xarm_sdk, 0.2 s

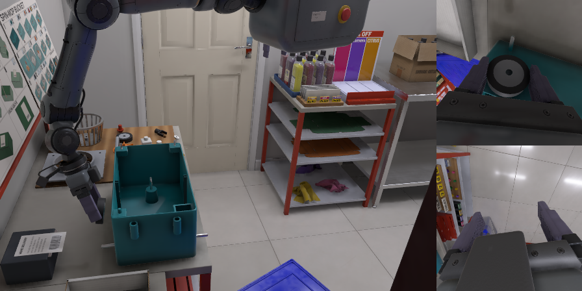R 501 -329 344, 0 0 -100, 0 -100 0, 94. L 13 645 144, -33 -21 -92, 91 -33 -25, 67. Base. Camera -836 807 795, 74 -47 -48, -52 -85 4
right.set_servo_cartesian([501.4, -328.7, 343.8, 180.0, 0.0, -0.1])
right.set_gripper_position(850)
left.set_servo_cartesian([12.7, 645.1, 143.8, -165.0, 17.7, 74.5])
left.set_gripper_position(605)
base.move(0.0, 0.0, 0.0)

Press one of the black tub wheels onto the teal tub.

left.set_servo_cartesian([-1.2, 653.9, 116.7, -164.5, 19.8, 76.6])
left.set_gripper_position(512)
base.move(0.2, -0.1, 0.0)
